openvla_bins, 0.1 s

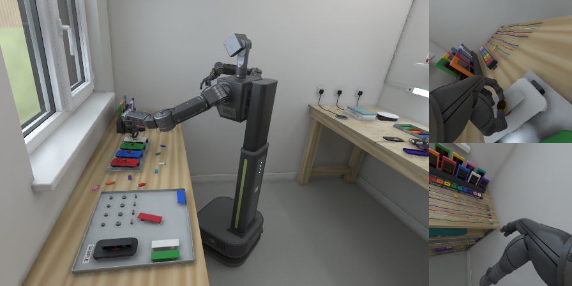R -65 -420 1970, -8 90 42, -83 -29 48, 81, tips 13 -11 103, 20 90 104, 5 89 105, -8 34 55, -18 33 50. L -510 -36 1615, -8 91 41, 15 42 -90, 6, tips 9 -25 91, 21 -51 93, 5 -38 60, -9 -34 54, -18 -34 48. Base. Camera 1525, 8 -91 -42

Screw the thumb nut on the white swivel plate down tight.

128 128 128 128 128 128 253 128 128 128 128 128 128 128 128 128 128 128 128 128 128 128 128 128 128 128 128 128 0 126 130 129 130 126 129 128 128 128 128 128 128 128 128 128 128 128 128
